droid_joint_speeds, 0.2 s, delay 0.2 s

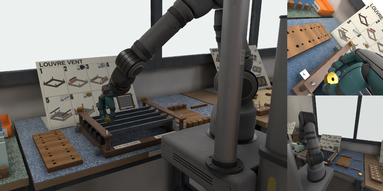R joints -60 5 5 128 -55 39 99, 290 310 127, 1 0 -100, 99 16 1, 21, tips 13 22 105, 20 55 105, 5 56 106. Torso joints 522. Base. Camera -466 625 421, 83 -49 -26, -51 -86 -1

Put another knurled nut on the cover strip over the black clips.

[0.00, 0.00, 0.00, 0.01, -0.01, 0.00, 0.01, 0.91, 0.000, 0.000, 0.000, -0.004, 0.000, 0.005, 0.000, 0.000, 0.000, 0.000, 0.000, 0.000, 0.00]
